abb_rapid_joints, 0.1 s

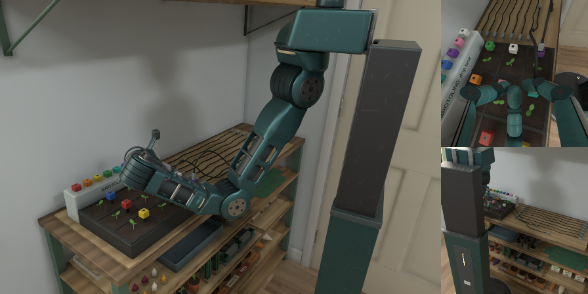R joints -52 25 102 -84 -105 -159, 428 137 1014, 16 -71 -69, -84 27 -47, 18, tips 0 -16 152, 20 11 153, 11 -6 132. Torso joints 675. Base. Camera -101 779 1476, 41 -82 -41, -89 -46 3
MoveAbsJ [-51.7,24.6,101.6,-84.3,-104.6,-158.9], vmax, fine, tool0;
g_MoveTo 17.6;
Set_thumb [0.0,-15.9,152.1];
Set_index [19.6,11.3,152.9];
Set_middle [11.0,-6.4,131.9];
Set_torso [675.3];
Set_base [0.0,0.0,0.0];

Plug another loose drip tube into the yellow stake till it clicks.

MoveAbsJ [-45.1,24.1,117.3,-72.9,-103.5,-159.0], vmax, fine, tool0;
g_MoveTo 17.2;
Set_thumb [0.0,-16.0,152.1];
Set_index [19.2,11.2,152.7];
Set_middle [10.7,-6.1,131.7];
Set_base [-0.2,0.0,0.0];
